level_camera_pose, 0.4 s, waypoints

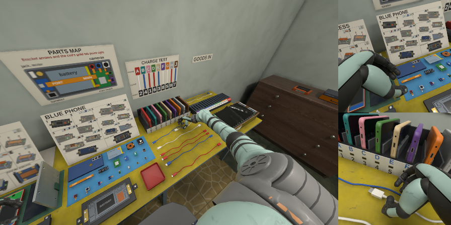R 99 627 572, -50 82 -28, -50 0 87, 14, tips 14 21 90, 14 58 91, 5 37 63. L -431 442 59, 47 82 33, 57 0 -82, 23, tips 13 -21 105, 18 -57 106, 4 -57 105. Base. Head -33 38. Camera 1458, 2 65 76, 100 -3 0
R525657393450582472450500587014t500500500i500500500m500500500 L392610265547582533557500418023t500500500i500500500m500500500 B500500500 E500500

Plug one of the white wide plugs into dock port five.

R520663388452582470447500585014t500499500m500501500 E501500
